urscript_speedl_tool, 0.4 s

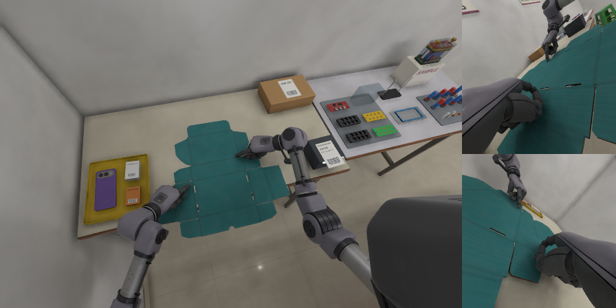R 129 822 439, -28 96 3, -96 -29 8, 0, tips 33 78 95, 26 110 122, 5 40 64, -11 37 59, -27 36 54. L -163 822 243, 14 96 25, -47 29 -84, 0, tips 32 -78 95, 26 -110 122, 5 -40 64, -11 -38 59, -27 -36 54. Base. Camera 1634, 5 88 48, 100 -5 0

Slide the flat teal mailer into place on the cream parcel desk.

speedl(in_tool([-0.001, 0.039, -0.125, -0.21, 0.00, -0.01]), a=5) # right
rq_move(255) # right
set_thumb([0.000, 0.000, 0.000]) # right
set_index([-0.001, 0.011, -0.005]) # right
set_middle([0.000, 0.000, 0.000]) # right
set_ring([0.000, 0.000, 0.000]) # right
set_little([0.000, 0.000, 0.000]) # right
speedl(in_tool([-0.001, -0.038, -0.138, 0.00, 0.00, 0.00]), a=5) # left
rq_move(255) # left
set_thumb([0.000, 0.000, 0.000]) # left
set_index([0.003, -0.021, -0.003]) # left
set_middle([0.000, 0.000, 0.000]) # left
set_ring([0.000, 0.000, 0.000]) # left
set_little([0.000, 0.000, 0.000]) # left
set_base([-0.001, 0.000, 0.001])
